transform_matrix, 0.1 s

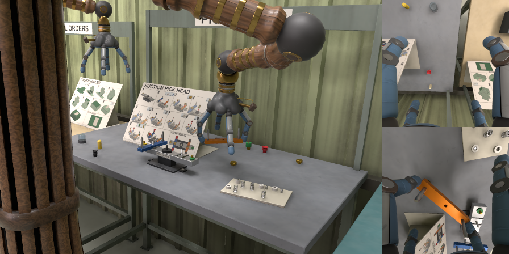R 525 -265 131, 7 6 -100, -72 69 -1, 138, tips 0 -79 179, 129 0 171, 0 79 179, -116 0 177. L 566 470 319, 0 0 -100, -73 68 0, 195, tips 0 110 179, 110 0 179, 0 -109 179, -110 0 179. Base. Camera -524 -940 507, 76 60 -26, 63 -78 3
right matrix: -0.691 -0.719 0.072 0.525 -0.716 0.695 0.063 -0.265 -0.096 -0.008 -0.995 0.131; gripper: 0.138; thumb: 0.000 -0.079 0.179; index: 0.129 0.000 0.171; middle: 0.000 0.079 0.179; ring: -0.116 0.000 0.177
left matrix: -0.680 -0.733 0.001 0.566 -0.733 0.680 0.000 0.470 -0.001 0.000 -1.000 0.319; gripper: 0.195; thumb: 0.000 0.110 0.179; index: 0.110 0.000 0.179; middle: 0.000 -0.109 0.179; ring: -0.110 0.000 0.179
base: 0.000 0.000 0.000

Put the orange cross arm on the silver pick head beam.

right matrix: -0.578 -0.814 0.055 0.502 -0.810 0.581 0.081 -0.251 -0.097 0.002 -0.995 0.131; gripper: 0.123; thumb: 0.000 -0.063 0.178; index: 0.130 0.000 0.171; middle: 0.000 0.053 0.177; ring: -0.115 0.000 0.177
left matrix: -0.680 -0.733 0.001 0.566 -0.733 0.680 0.001 0.470 -0.001 0.000 -1.000 0.319; middle: 0.000 -0.110 0.179
